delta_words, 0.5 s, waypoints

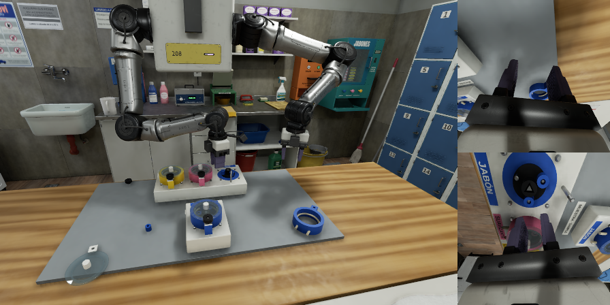R -34 377 721, 0 100 0, 45 0 -89, 24. L 251 353 745, 0 100 0, 97 0 -25, 50. Base. Camera 504, 1 42 91, 100 -2 0

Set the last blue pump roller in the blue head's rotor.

R left 71 up 18 near 83 ccw 9 open 7 L right 0 B500500500
